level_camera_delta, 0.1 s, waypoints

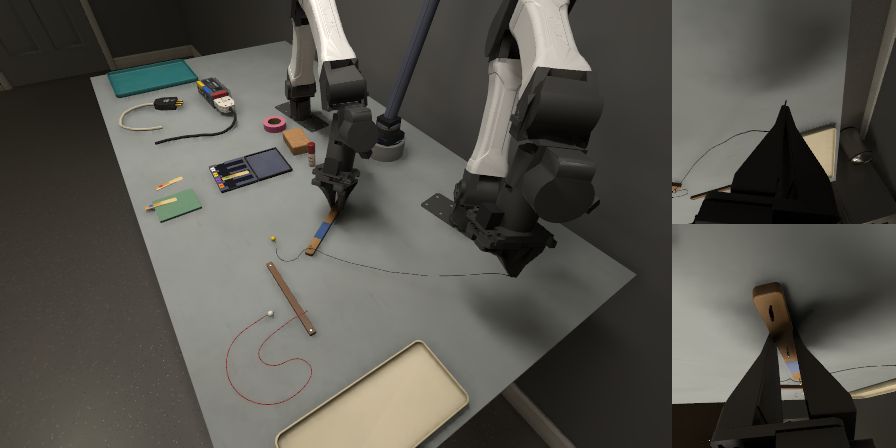R 12 517 560, -17 90 -41, 92 0 -38, 17. L 289 432 320, -9 96 -25, 15 -23 -96, 0. Camera 1381, 1 72 70, 100 -2 0

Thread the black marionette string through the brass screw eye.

R500500500501499500495 L541495484497485497499
